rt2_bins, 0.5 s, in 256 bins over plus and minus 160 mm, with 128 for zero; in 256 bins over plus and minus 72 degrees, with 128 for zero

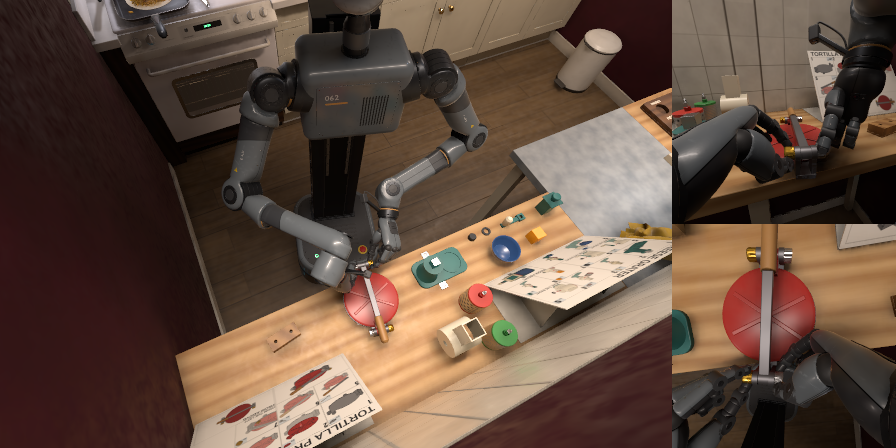R 462 -44 61, -66 49 -56, 54 -20 -82, 4, tips 16 34 124, 25 64 125, 6 44 69, -13 41 61. L 449 18 57, 45 -51 -73, -89 -32 -33, 2, tips 15 -36 123, 25 -64 125, 6 -45 63, -14 -42 57. Base. Camera 805 -192 1070, -44 11 -89, 16 99 4

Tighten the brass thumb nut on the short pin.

0 127 127 127 132 90 127 232 126 119 130 129 136 129 128 128 127 128 128 128 130 129 129 124 166 128 237 124 143 133 129 113 133 128 128 128 128 129 129 128 128 128
